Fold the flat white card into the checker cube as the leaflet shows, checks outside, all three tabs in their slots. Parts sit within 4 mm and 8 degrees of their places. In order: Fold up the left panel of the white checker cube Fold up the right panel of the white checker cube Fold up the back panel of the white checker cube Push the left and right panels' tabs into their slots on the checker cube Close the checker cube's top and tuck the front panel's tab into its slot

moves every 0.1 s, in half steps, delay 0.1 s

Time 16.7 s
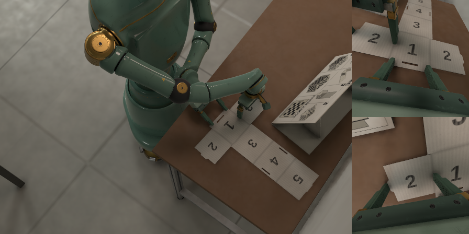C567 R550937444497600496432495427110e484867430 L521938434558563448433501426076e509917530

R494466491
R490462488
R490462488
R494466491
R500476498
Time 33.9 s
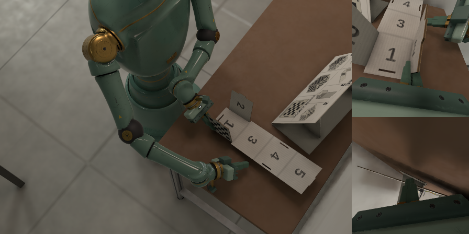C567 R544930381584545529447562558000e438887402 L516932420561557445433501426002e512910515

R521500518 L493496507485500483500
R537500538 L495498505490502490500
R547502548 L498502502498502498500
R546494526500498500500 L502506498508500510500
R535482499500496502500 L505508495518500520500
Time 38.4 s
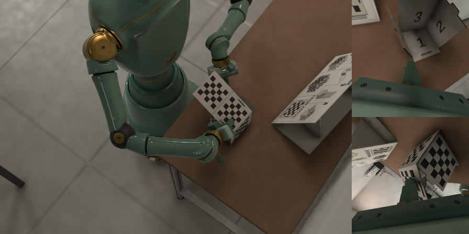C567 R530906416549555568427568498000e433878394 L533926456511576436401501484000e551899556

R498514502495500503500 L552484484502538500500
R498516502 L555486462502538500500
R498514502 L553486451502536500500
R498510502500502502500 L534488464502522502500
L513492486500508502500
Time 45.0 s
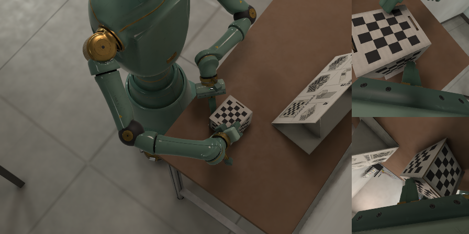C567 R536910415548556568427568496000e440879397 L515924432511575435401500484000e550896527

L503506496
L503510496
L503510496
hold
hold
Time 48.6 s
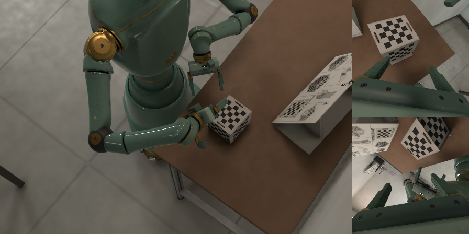C567 R513878420548558566425567496099e417865387 L510907447511575435401501484100e551895529

hold
hold
hold
hold
hold
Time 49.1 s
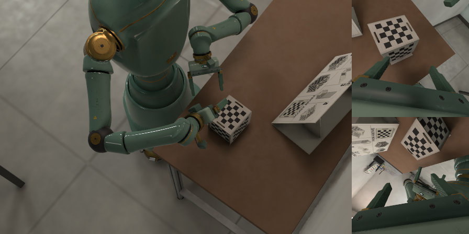C567 R514878420548558566425567496099e417865387 L509907447511575435401501484100e551895529

done
